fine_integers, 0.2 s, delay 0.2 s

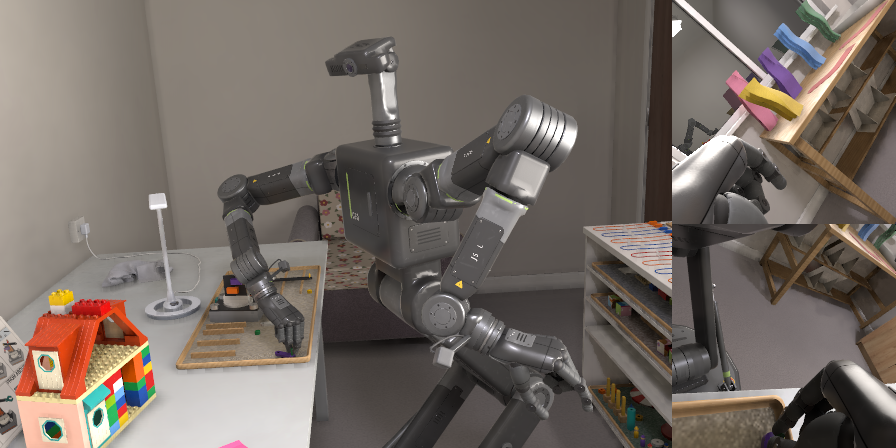R 250 -83 31, 0 0 -100, -48 88 0, 0, tips 15 41 124, 16 56 126, 6 44 71, -9 40 63, -21 39 56. L 47 623 169, -38 25 -89, 52 -74 -42, 35, tips 15 -12 124, 15 -81 125, 7 -44 74, -10 -41 66, -22 -39 60. Base. Camera 665 1323 696, -35 -90 -24, -92 38 -7
25030,-8330,3093,-7758,30429,17,0,1468,4058,12427,1605,5598,12568,627,4357,7115,-942,3993,6275,-2080,3947,5635,4678,62295,16908,-26033,-8773,4014,3514,1549,-1232,12413,1497,-8133,12530,656,-4359,7410,-1009,-4061,6561,-2171,-3890,5952,0,0,0

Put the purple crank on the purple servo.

25198,-8801,3151,-7762,30429,19,0,1578,5103,12059,1787,4525,12178,630,4368,6617,-1038,3995,5798,-2078,4004,5295,4701,62289,16909,-26026,-8773,4006,3538,1538,-1242,12413,1494,-8121,12530,583,-4362,7338,-1011,-4064,6515,-2148,-3883,5952,-6,10,0
